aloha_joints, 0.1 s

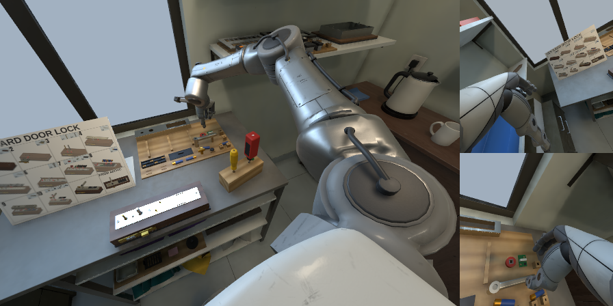R joints 86 57 -106 65 -109 58 -90, 757 -416 137, 1 1 -100, 63 -78 0, 56, tips 13 15 134, 25 87 135, 7 87 135, -11 43 71. L joints -16 86 59 129 95 -95 32, 405 514 466, 0 0 -100, -100 0 0, 104, tips 9 10 133, 25 -112 135, 7 -113 135, -11 -113 131. Torso joints 721. Base. Head -39 46. Camera 117 -50 661, 54 -44 -72, -63 -78 0
[-0.276, 1.496, 1.028, 2.247, 1.655, -1.657, 0.564, 1.00, 0.009, 0.010, 0.133, 0.025, -0.112, 0.135, 0.007, -0.113, 0.135, -0.011, -0.113, 0.131, 1.508, 0.994, -1.855, 1.132, -1.898, 1.011, -1.569, 0.54, 0.013, 0.015, 0.134, 0.025, 0.087, 0.135, 0.007, 0.087, 0.135, -0.011, 0.043, 0.071, 0.721, 0.000, 0.000, 0.000, -0.678, 0.800]

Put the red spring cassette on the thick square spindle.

[-0.276, 1.495, 1.029, 2.247, 1.656, -1.658, 0.564, 1.00, 0.009, 0.010, 0.133, 0.025, -0.112, 0.135, 0.007, -0.113, 0.135, -0.011, -0.113, 0.131, 1.426, 0.892, -1.835, 0.950, -1.899, 0.906, -1.682, 0.54, 0.013, 0.015, 0.134, 0.025, 0.088, 0.135, 0.007, 0.087, 0.135, -0.011, 0.043, 0.071, 0.721, 0.000, 0.000, 0.000, -0.678, 0.800]
